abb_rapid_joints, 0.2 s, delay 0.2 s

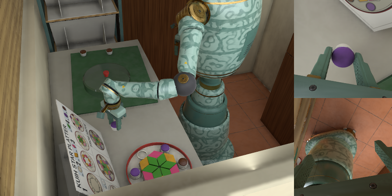R joints 32 44 -70 119 71 -103 101, 294 -175 -8, 0 1 -100, 0 -100 -1, 110. L joints -44 52 47 94 97 -100 88, 183 637 72, 0 0 -100, 99 -16 0, 40. Torso joints 377. Base. Camera -429 1288 1034, 41 -61 -67, -83 -56 0
T_ROB_R: MoveAbsJ [31.8,43.6,-70.3,118.7,71.5,-103.2,100.9], vmax, fine, tool0;
T_ROB_R: g_MoveTo 110.0;
T_ROB_L: MoveAbsJ [-44.4,52.0,46.7,93.9,96.7,-99.9,88.3], vmax, fine, tool0;
T_ROB_L: g_MoveTo 39.5;
Set_torso [376.9];
Set_base [0.0,0.0,0.0];

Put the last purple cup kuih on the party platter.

T_ROB_R: MoveAbsJ [31.9,43.6,-70.3,118.7,71.5,-103.3,101.0], vmax, fine, tool0;
T_ROB_L: MoveAbsJ [-49.3,40.2,59.6,94.3,96.8,-105.8,94.5], vmax, fine, tool0;
T_ROB_L: g_MoveTo 35.1;
Set_base [-0.1,0.1,0.0];
